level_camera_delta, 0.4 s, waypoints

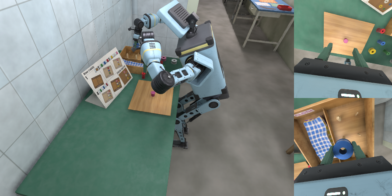R -82 747 1533, -13 99 2, 23 1 97, 55. L 14 629 968, -1 100 -1, 21 1 98, 65. Base. Camera 912, 2 68 73, 100 -3 0

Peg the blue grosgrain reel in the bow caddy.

R497585499500500500496 L500500500 B500500500
